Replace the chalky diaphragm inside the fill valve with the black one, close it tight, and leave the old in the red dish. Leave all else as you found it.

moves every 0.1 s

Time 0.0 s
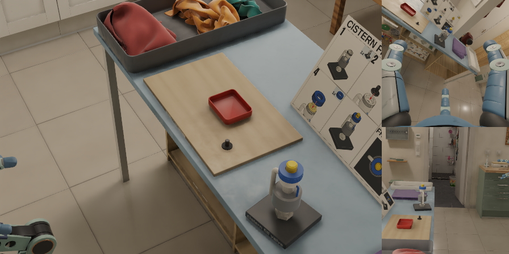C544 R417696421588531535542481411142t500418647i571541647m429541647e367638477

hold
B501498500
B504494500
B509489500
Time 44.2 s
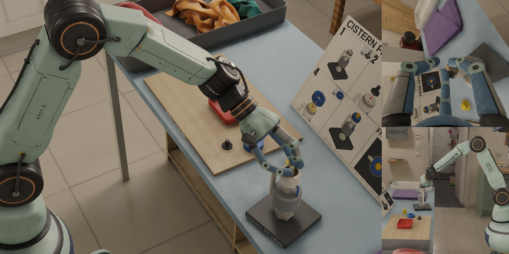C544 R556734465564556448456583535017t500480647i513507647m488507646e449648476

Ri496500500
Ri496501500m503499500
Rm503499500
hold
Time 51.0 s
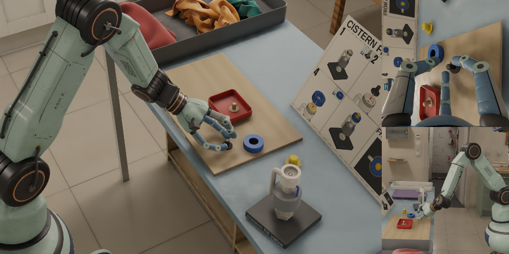C544 R525771522579558480444582515026t500479647i519511647m481511647e450658500

Rt500507497i491495496m507496496
R500500500t500501500i499500500m501499500
Rt500498501
Ri497499500m503499500
Ri497498500m503499500
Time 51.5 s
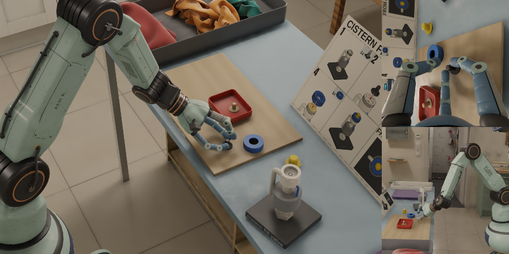C544 R525771522579558480444582515020t500481646i515509646m484509646e451659501

Rm503499500
Ri498498500m502498500
Ri497499500m502498500
Ri497499500m502498500
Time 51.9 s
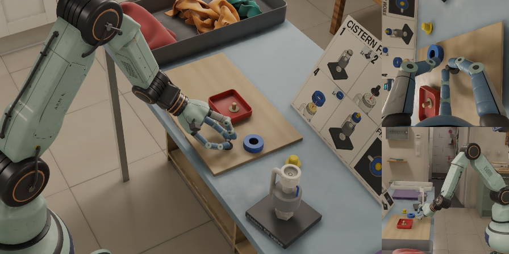C544 R525771522579558480444582515016t500481646i512507646m486507646e451659501

Rm503499500
Ri497499500
Ri497500500m504501500
hold
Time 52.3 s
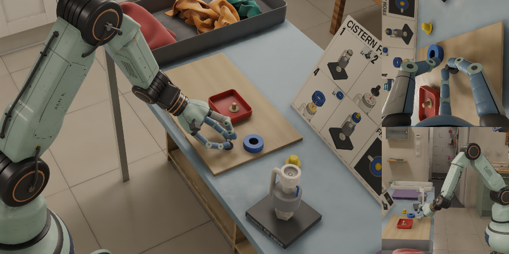C544 R525771522579558480444582515015t500481646i512506647m487507647e451659501

Ri495500499m504502500
Rm504501500
hold
R501498500
R501488500
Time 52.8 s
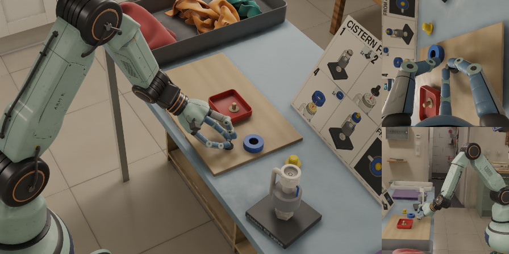C544 R525770522579558480444582515016t500481646i511507648m487508648e451658500

R501477499500501500500
R502465494500503500500
R506457488500505500500
R512459479500507501500
